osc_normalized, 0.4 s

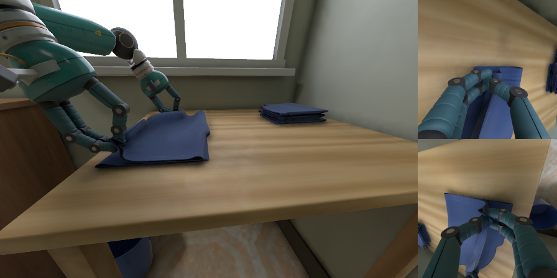R 362 228 812, 19 -40 -90, -36 82 -44, 0, tips 0 -5 141, 12 6 144, -12 7 144. L 655 257 803, 40 -38 -84, 26 -83 50, 0, tips 0 -2 142, 12 0 145, -12 3 144. Base. Head 13 23. Camera 181 21 908, 90 21 -38, 23 -97 0

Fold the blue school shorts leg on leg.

[-0.018, 0.042, -0.023, -0.014, -0.003, -0.001, 0.99, 0.000, 0.000, 0.000, 0.000, 0.000, 0.000, 0.000, 0.000, 0.000, -0.021, 0.068, -0.018, -0.056, -0.019, 0.000, 1.00, 0.000, 0.000, 0.000, 0.000, 0.000, 0.000, 0.000, 0.000, 0.000, 0.000, 0.000, 0.000, 0.000, 0.000]
